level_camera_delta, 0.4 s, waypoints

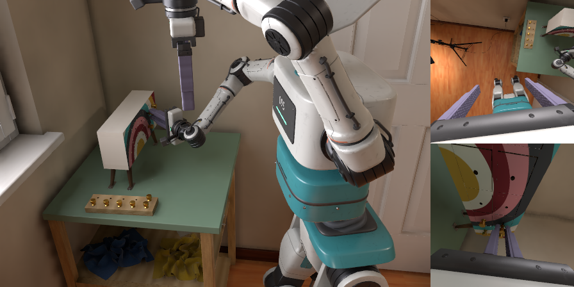R -262 684 1446, -65 1 76, 0 -100 1, 16. L -75 354 859, 0 100 0, -11 0 99, 128. Base. Camera 1630, -2 49 87, 100 4 0

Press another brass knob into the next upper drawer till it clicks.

R498501504500499501484 L499500500 B500500500
